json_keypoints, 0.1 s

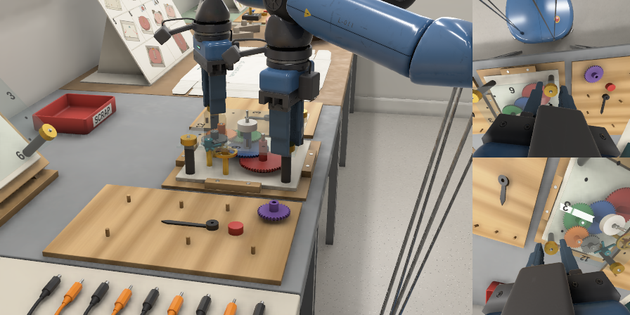R 485 -81 82, 0 0 -100, -51 86 0, 34. L 327 79 82, 0 0 -100, 29 96 0, 34. Base. Camera 205 939 440, 21 -89 -40, -97 -22 -1
{"right": {"points": [485.3, -80.8, 202.1, 499.2, -104.3, 82.2, 471.5, -58.0, 82.1]}, "left": {"points": [327.0, 79.2, 202.1, 334.8, 105.0, 82.1, 319.2, 53.1, 82.2]}, "base": [0.0, 0.0, 0.000]}

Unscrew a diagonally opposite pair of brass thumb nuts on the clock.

{"right": {"points": [485.6, -80.8, 202.9, 490.9, -89.8, 82.9, 480.6, -72.6, 82.9]}, "left": {"points": [327.1, 79.2, 202.1, 330.0, 88.7, 82.1, 324.4, 69.3, 82.1]}}
